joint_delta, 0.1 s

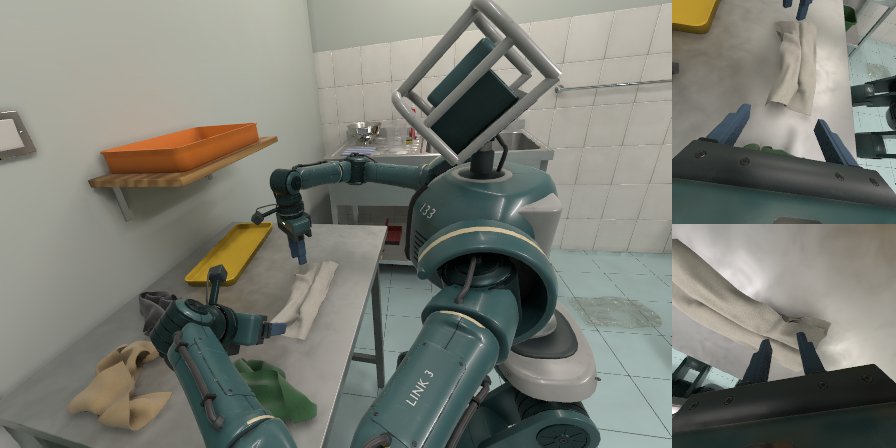R joints 92 23 -81 95 93 -100 25, 452 -54 906, 0 1 -100, 73 -68 0, 36. L joints 78 68 -76 104 128 -68 -63, 438 201 904, 0 -74 -67, -100 1 -1, 90. Torso joints 270. Base. Camera 121 606 1330, 28 -86 -42, -96 -26 -10

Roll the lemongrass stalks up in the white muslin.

R497512504498498497411500 B500500500
